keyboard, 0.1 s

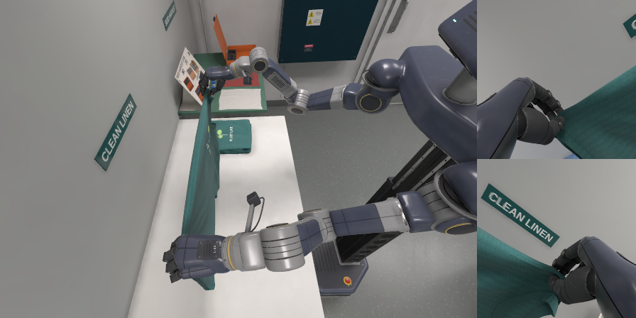R -150 503 742, -52 86 -1, -86 -52 0, 0, tips 17 45 122, 21 60 126, 4 58 125, -12 54 122, -28 55 110. L -148 504 129, -51 86 0, 86 51 0, 0, tips 17 -45 122, 21 -60 125, 4 -58 125, -13 -53 122, -28 -56 109. Base. Camera 1030, -4 78 62, 100 5 0

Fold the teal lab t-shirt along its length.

-
